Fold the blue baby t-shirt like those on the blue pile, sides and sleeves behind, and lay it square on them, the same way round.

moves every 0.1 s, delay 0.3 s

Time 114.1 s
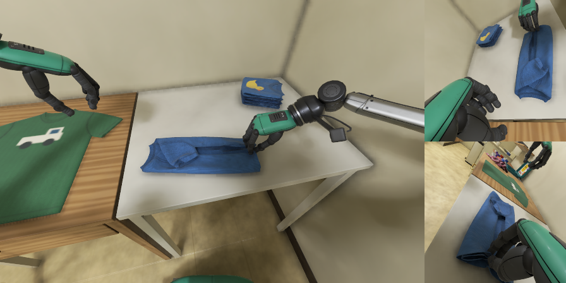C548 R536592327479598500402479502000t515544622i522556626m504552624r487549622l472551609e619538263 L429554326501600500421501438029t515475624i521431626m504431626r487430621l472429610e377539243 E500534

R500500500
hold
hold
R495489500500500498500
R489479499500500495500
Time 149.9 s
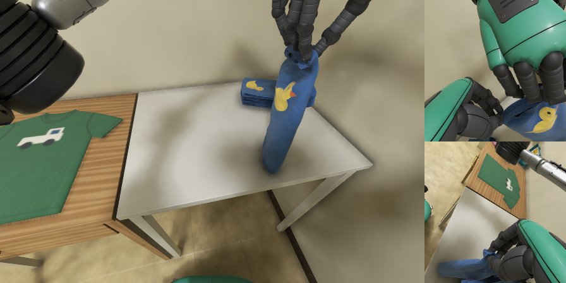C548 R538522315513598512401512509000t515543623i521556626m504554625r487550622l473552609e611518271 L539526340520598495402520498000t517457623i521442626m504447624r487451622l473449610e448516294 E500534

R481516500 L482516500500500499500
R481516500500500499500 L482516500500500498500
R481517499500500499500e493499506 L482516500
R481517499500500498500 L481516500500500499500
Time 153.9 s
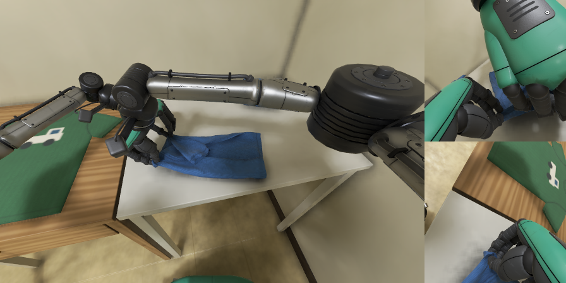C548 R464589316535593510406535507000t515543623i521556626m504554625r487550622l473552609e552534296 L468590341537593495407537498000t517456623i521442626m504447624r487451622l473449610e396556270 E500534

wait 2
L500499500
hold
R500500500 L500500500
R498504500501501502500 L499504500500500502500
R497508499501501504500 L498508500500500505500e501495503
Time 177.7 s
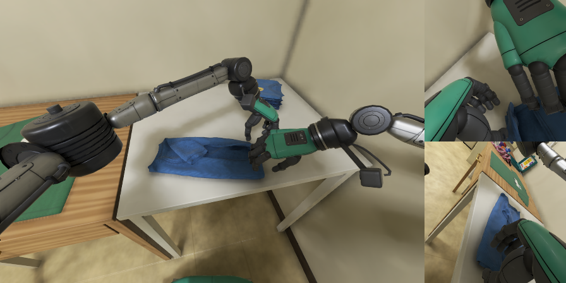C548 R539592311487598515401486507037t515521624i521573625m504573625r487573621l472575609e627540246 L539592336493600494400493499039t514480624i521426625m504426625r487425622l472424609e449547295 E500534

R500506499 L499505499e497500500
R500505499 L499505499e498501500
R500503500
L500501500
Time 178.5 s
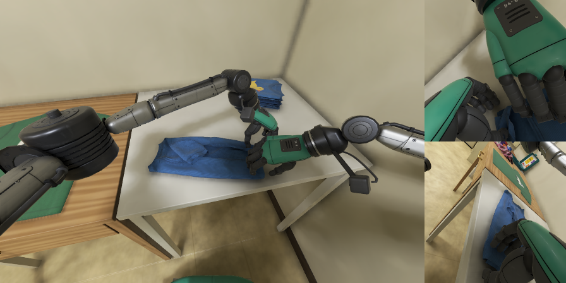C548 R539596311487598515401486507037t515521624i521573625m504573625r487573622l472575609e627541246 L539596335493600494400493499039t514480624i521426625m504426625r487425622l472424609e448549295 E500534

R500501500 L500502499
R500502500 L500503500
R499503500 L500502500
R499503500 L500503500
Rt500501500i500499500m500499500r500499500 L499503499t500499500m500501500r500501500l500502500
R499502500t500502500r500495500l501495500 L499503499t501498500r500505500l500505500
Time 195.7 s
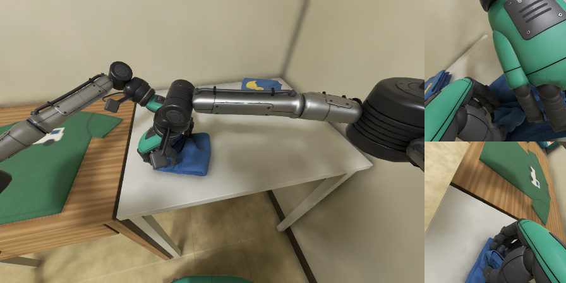C548 R470592317512598513402510515029t515525624i521568625m504568625r487569622l473571610e570538295 L476593342510599494401510507028t515475624i521431626m504432625r487432622l472429609e405554279 E500534

R495500500501500507500 L495500500500500507500
R495500499501500507500 L495499500500500507500
R495495499500500506500e504500499 L495495501500500506500
R496487498500500503500 L495486502
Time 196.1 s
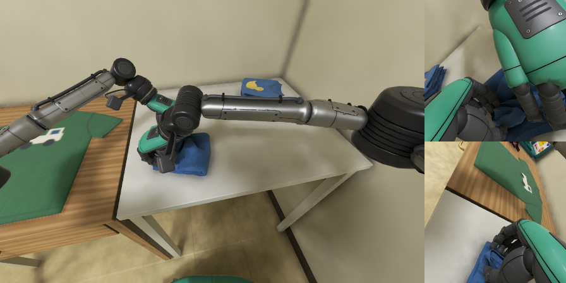C548 R468593317503599514401501515029t515525624i521568625m504568625r487569622l473571610e573541294 L474593342501600495400502507028t515475624i521431626m504432625r487432622l472429609e405552280 E500534

R496480498 L495479503
R496478497 L495478503
R507478496t500494500i500506500m500506500r500506500l500506500 L495480508501501499500t500506500i500494499m500494500r500494500l500494500
R527479494500500499500 L494484515
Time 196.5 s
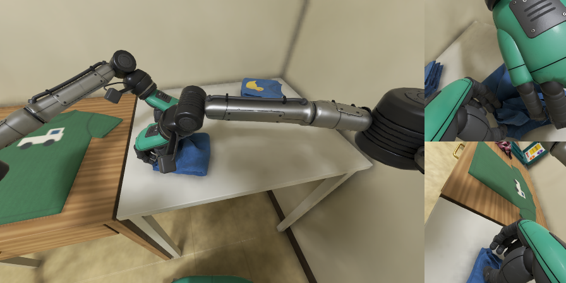C548 R466587316498599514401496514029t515525624i521568625m504568625r487569622l473571610e574540294 L471587343496600495400496507028t515475624i521431626m504432625r487432622l472429609e406550281 E500534

R544480494 L494487520502500499500i500495500r500495500
R549479493499500498500e544489484 L494487521503500498500
R549479492e542488481 L493487521503500498500
R548479492499500498500e539489479 L492487521502500498500
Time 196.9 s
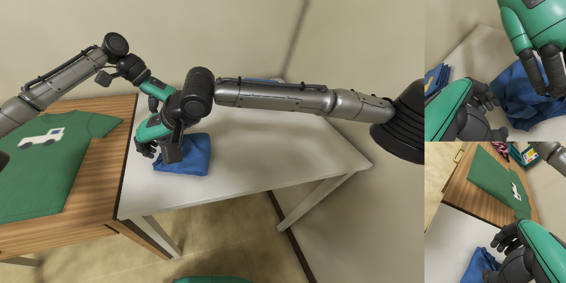C548 R475580314499599515401497515039t515520624i521574625m504574625r487574622l473576610e583536291 L469581349497600496400498508039t515480624i521426625m504426625r487426622l472424610e409547284 E500534

R538485493499500498500 L494491516502500499500
R520492497 L498495509
hold
L499500500
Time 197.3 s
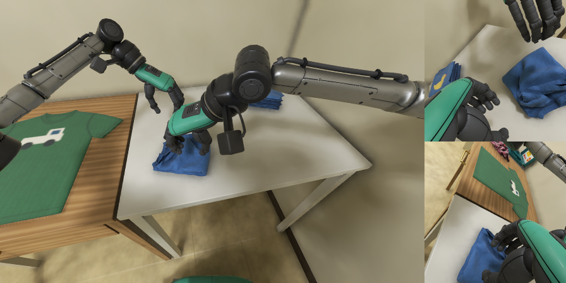C548 R495571311501599514401499515040t515519624i521574625m504574625r487575622l473576610e599532283 L466576358500600500400500508040t515481624i521425625m504426625r487425622l472423610e413544287 E500534

hold
R503500500t500505500i500496500m500495500r500495500l500497500 L497502497500499498500t500498500i500501500r500502500l500502500
R508500501500499500500 L491505494500498494500t501491499i500505499m500502500e485505490
R511499501499499500500i500496500l500497500 L486508491500497491500t500498500i500502500m500501500
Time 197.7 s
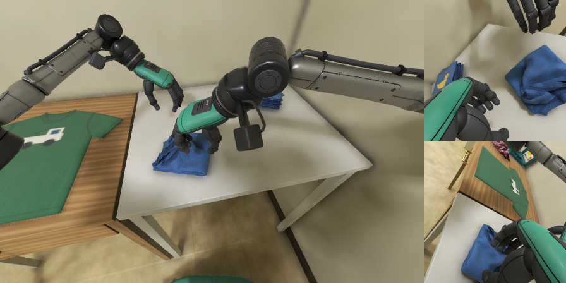C548 R495571311501599514401499515040t515519624i521574625m504574625r487575622l473576610e600532283 L466576358500600500400500508040t515481624i521425625m504426625r487425622l472423610e414543287 E500534

R511499501t500505499m500499500l500498500 L484508489500497490500t500491498i500505499m500503499
R512500502499499500500t500501500 L485510489500497490500t499503500i500499500m500501500
R512500502499499500500t500505499i500498500m500498500 L485509490500497490500t500503501
R512499503t501512498i500494499m500496499 L485509490499497490500i500498501
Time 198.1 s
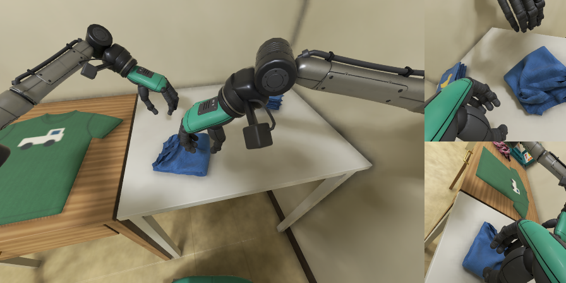C547 R499571312501599513401500514030t515524624i521570625m504570625r487570622l473573610e603533281 L462579355511599500401511504032t515475624i521429625m504427625r487427622l472425610e406547282 E500534

R512499502498500500500t500499500i501500500m500501500 L485509490499497490500
R512500502t500495501m500502500 L485509489500498490500
R512500501499499500500i500503501 L485509489500497490500
R512500501499499499500 L485509489500497490500
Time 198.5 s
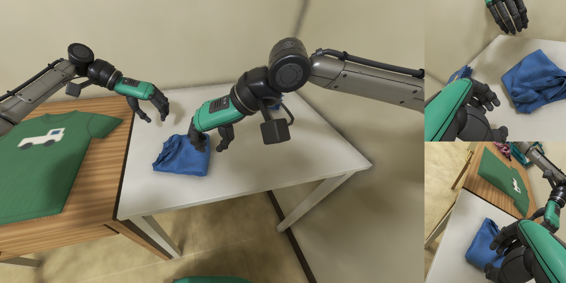C548 R504571313501599511401500513019t516532623i521566625m504567625r487570622l473572610e606534278 L456583351525597500403525500035t515478625i521428626m504428625r487427622l472425610e399552275 E500534

R512499502 L486510490500497490500
R509499502499500500500 L489508492500498492500
R505500501 L494504496
hold
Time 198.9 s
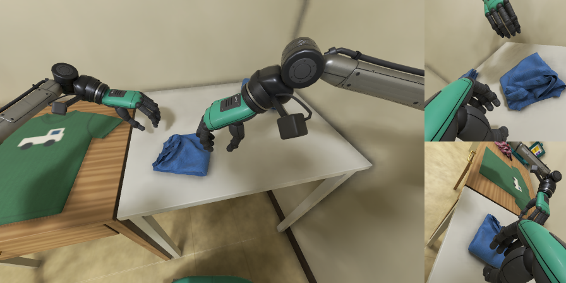C547 R509571313502600510401500512030t515525624i521569626m504570625r487570622l473572610e609534276 L451587347538592502408538496035t515478625i521428626m504428625r487427622l472425610e393557267 E500534

hold
hold
R490502501500500499500t500494500i500506500m500505500r500505500l500505500 L505497499500501501500t500505500i500495500m500495501r500495500l500495500
R480505502501500498500t500488500i500511500m500511500r500511500l500510500 L510495498500501503500t500511500i500489500m500489501r500489500l500490500
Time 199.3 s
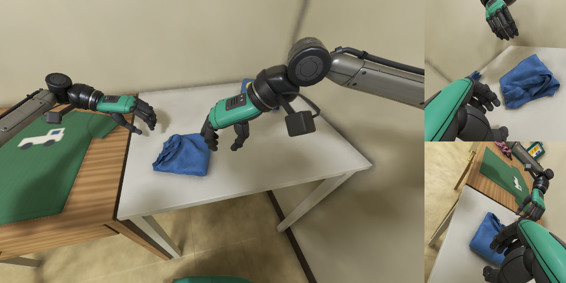C548 R510572313501600509401500512030t515525624i521569626m504570625r487570622l473572610e609534275 L449588346542591502409542495035t515478625i521428626m504428625r487427622l472425610e393557265 E500534

R475506502t500484500i500516500m500515500r500513500l500515500 L513494498501501505500t500515500i500485500m500485500r500486500l500485499
R475506502501500498500t500486500i500514500m500514500r500514500l500513499e479497517 L513494498501501505500t500517500i500483500m500483500r500483500l500485497
R476506502e479496516 L513493498501502504500t500513500l500490497e500494505
R475507502501500498500 L513493498501502504500
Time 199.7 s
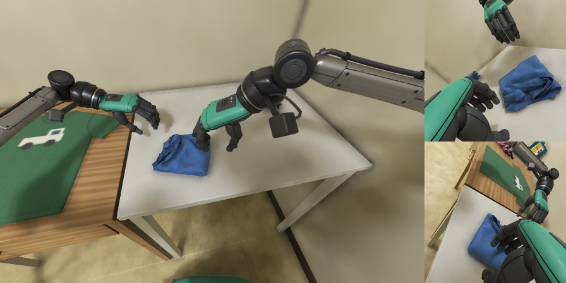C548 R504573314503600509401502512051t515514624i521580626m504580625r487580622l472583610e604535279 L452586345538592502408538497055t515488625i521418626m504418626r487417622l472415610e393557266 E500534

R476507502 L512493499501501505500m500498499l500498499
R475506501502500499500 L513495498501501505500
R476506502502500499500 L511498498501502504500
R476506502501500498500 L510500498501502503500
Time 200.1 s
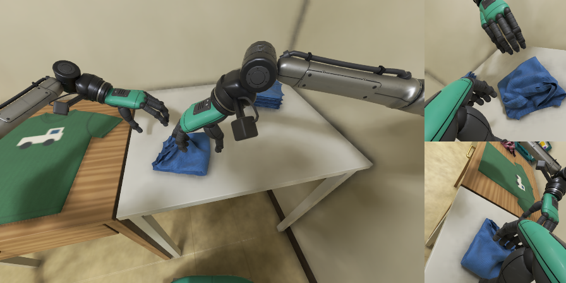C548 R493576315506599510401505512068t515506624i521588626m504588625r487589622l473588609e595533286 L458583344531595503405531499079t515501625i521406626m504406625r487406622l472405607e393554268 E500534

R476507502501500498500 L508502499501501504500
R475507502 L508502499501501504500
R477508502501500499500 L509502499501502503500
R480509502501500499500e479499506 L509502498501502503500
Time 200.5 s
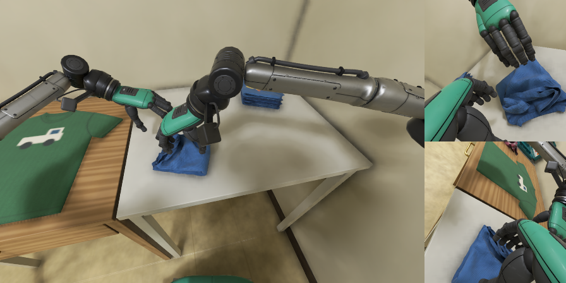C548 R484578316509599512401507512068t515505624i521588626m504588625r487589622l473588609e585533291 L461583344526596504404526502080t515501625i521406626m504406625r487406622l472405606e394554270 E500534

R481510501501500499500e480499505 L509502498501501504500
R480510502501500499500e480501505 L508501498501501504500
R480511501e479504505 L508503498501501503500
R480511502501500499500 L508503499501502503500
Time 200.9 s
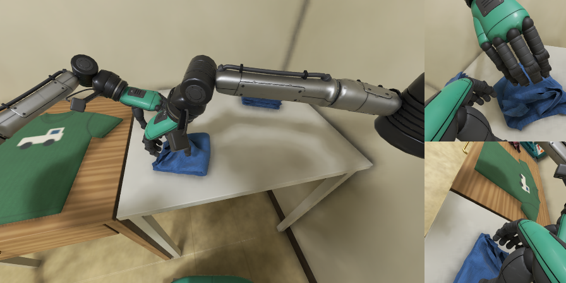C548 R475582317510599513401509512068t515505624i521588626m504588625r487589622l473588609e576534294 L465585343521598504402521504080t515501625i521406626m504406625r487406622l472405606e396553271 E500534

R481510502 L509502499501502504500
R482510501501499499500 L509501499
R489506500 L506500499500501502500
R495502500
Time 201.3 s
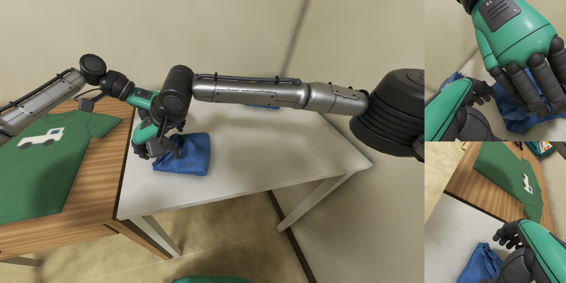C548 R467587318512598513401510512068t515505624i521588626m504588625r487589622l473588609e567535295 L468586343516599505402516507080t515501625i521406626m504406625r487406622l472405606e398553273 E500534

hold
hold
R501504499 L500505499
R501509500500501500500 L499510499501499500500
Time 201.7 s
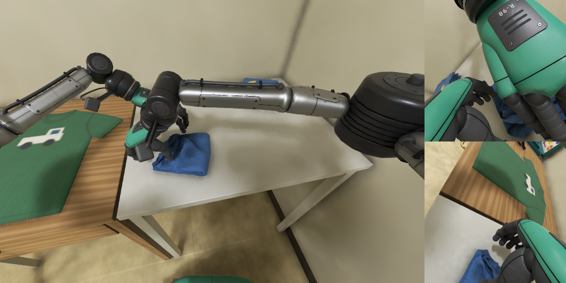C548 R464589318513598514401511512068t515505624i521588626m504588625r487589622l473588609e564536296 L469586343515599505401514507080t515501625i521406626m504406625r487406622l472405606e398553274 E500534

R501511500 L499512500
R500510500 L499511500
R500510499 L500511500
R501510499t500502500i500499500m500498500r500498500l500501500 L500510499t500499500i500501500m500502501r500502500l500501501
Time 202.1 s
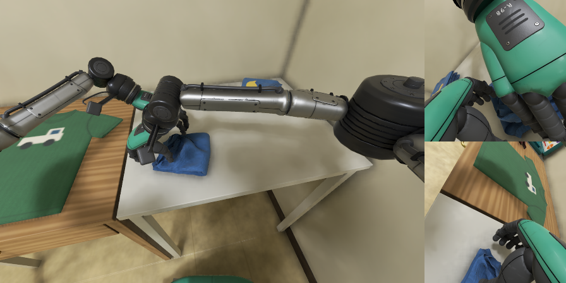C548 R464592318513598514401511512068t515505624i521588626m504588625r487589622l473588609e564537296 L469589343515599506401514507080t515501625i521406626m504406625r487406622l472405606e398554273 E500534

R500507500t500505500m500499500r500495500l500497500 L499506500t500498500i499500500m500501500r500505500l500504502
R500503500501501501500t500512500i500496500m500497500 L498502500t500491501i500503500m500503500
R499500500t500502500i500501500m500499500r500499500l499500500 L497500500t500497500m500503500r500502500l501502501
R499500499500500500500i500499500m500498500r500500499l500501500 Lt500498500i500501500m500501500r500502500l501502501
